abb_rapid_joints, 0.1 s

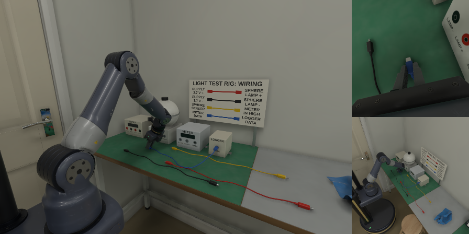R joints -1 44 86 38 55 -112, 536 118 17, 2 50 -86, 100 -2 1, 16. Torso joints 433. Base. Camera -133 -486 412, 82 51 -24, 53 -85 -2
MoveAbsJ [-0.6,44.3,85.7,37.9,54.9,-112.2], vmax, fine, tool0;
g_MoveTo 15.7;
Set_torso [433.0];
Set_base [0.0,0.0,0.0];

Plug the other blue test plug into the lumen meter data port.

MoveAbsJ [-0.5,42.7,86.2,38.2,55.1,-110.7], vmax, fine, tool0;
g_MoveTo 0.0;
